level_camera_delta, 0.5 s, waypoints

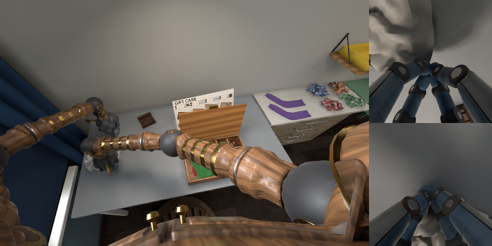R -439 914 291, 1 100 -2, -98 1 18, 0, tips 0 -9 183, 9 1 183, 0 10 180, -12 -3 177. L -471 863 508, 0 100 0, -75 0 66, 1, tips 0 9 181, 11 1 180, -1 -11 181, -9 -1 183. Base. Camera 936, 0 83 56, 100 0 0

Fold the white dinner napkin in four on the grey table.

R501493501501500500500t500524487i470500483m500476485r517503490 L499501501500500500499t500482489i475499484m501525484r529501483 B500500500
